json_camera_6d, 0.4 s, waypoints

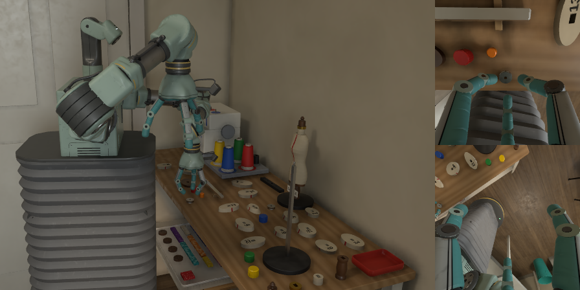R -97 -27 1098, -3 96 29, -61 22 -76, 142, tips 0 -82 147, 71 41 147, -71 41 147. L -97 164 1652, -3 95 30, 80 20 -57, 42, tips 0 29 146, 25 -14 147, -26 -14 147. Base. Camera 696, 3 -96 -29
{"right": {"position": [-0.097, -0.027, 1.098], "rotation": [0.793, 0.198, -0.576, -0.609, 0.219, -0.763], "gripper": 0.142, "thumb": [0.000, -0.082, 0.147], "index": [0.071, 0.041, 0.147], "middle": [-0.071, 0.041, 0.147]}, "left": {"position": [-0.097, 0.164, 1.652], "rotation": [0.601, -0.220, 0.769, 0.799, 0.202, -0.566], "gripper": 0.042, "thumb": [0.000, 0.029, 0.146], "index": [0.025, -0.014, 0.147], "middle": [-0.026, -0.014, 0.147]}, "base": [0.000, 0.000, 0.000]}

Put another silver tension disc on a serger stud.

{"right": {"position": [-0.097, -0.027, 1.098], "rotation": [0.793, 0.197, -0.577, -0.609, 0.219, -0.762], "gripper": 0.142, "thumb": [0.000, -0.082, 0.147], "index": [0.071, 0.041, 0.147], "middle": [-0.071, 0.041, 0.147]}, "left": {"position": [-0.102, 0.200, 1.669], "rotation": [0.608, -0.218, 0.764, 0.794, 0.205, -0.573], "gripper": 0.043, "thumb": [0.000, 0.028, 0.147], "index": [0.026, -0.015, 0.147], "middle": [-0.025, -0.015, 0.147]}, "base": [0.000, 0.000, 0.000]}
